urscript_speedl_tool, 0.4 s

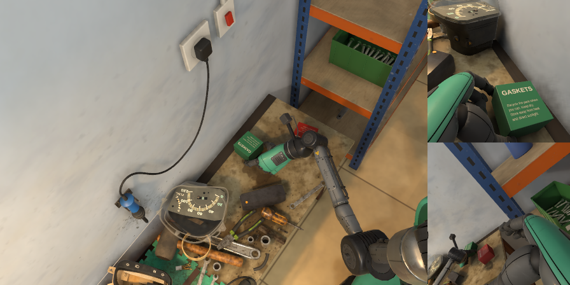R 537 912 584, -89 25 -38, -39 1 92, 96, tips 15 -12 123, 21 106 124, 4 106 125, -13 107 122, -28 104 102. L -5 1146 558, -45 73 52, 71 -5 70, 44, tips 15 -6 124, 15 -85 125, 6 -45 62, -10 -43 56, -22 -42 51. Camera 1165, -11 88 47, 99 12 0

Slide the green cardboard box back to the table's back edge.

speedl(in_tool([0.000, 0.000, 0.000, 0.00, 0.00, 0.00]), a=5) # right
rq_move(0) # right
set_thumb([0.000, 0.000, 0.000]) # right
set_index([0.000, 0.000, 0.000]) # right
set_middle([0.000, 0.000, 0.000]) # right
set_ring([0.000, 0.000, 0.000]) # right
set_little([0.000, 0.000, 0.000]) # right
speedl(in_tool([0.013, -0.048, 0.009, 0.17, 0.02, -0.17]), a=5) # left
rq_move(178) # left
set_thumb([0.000, 0.020, 0.002]) # left
set_index([-0.002, -0.018, 0.003]) # left
set_middle([0.000, 0.000, 0.000]) # left
set_ring([0.000, 0.000, 0.000]) # left
set_little([0.000, 0.000, 0.000]) # left
